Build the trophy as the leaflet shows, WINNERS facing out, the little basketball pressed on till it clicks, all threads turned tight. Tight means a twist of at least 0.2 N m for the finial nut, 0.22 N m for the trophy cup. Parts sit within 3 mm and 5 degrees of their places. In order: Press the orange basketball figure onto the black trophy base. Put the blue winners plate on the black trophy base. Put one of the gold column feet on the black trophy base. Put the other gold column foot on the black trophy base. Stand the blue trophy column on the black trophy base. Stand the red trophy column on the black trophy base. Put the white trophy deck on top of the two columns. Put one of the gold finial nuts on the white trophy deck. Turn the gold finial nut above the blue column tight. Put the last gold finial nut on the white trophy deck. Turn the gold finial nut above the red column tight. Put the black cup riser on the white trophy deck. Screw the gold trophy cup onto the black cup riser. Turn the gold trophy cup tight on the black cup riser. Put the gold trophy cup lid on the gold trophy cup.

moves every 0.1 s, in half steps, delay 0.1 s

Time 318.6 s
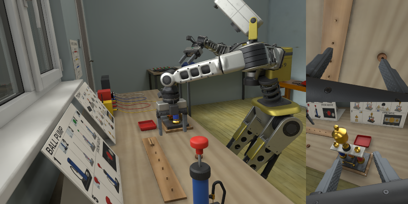C515 R543534599436556447436500577060e622524682 L512588461500600500598500519088e579518438

hold
hold
hold
hold
hold
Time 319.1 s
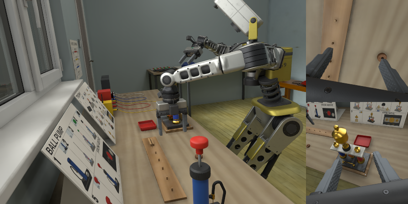C515 R543534599436555447436500577060e622524682 L512588461500600500598500519088e579518438

hold
hold
hold
hold
hold
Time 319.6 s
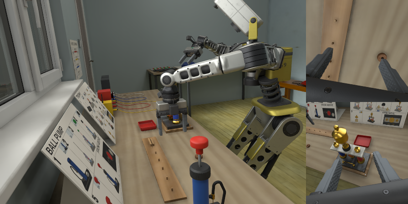C515 R543534599436555447436500577060e622524682 L512588461500600500598500519088e579518438

done
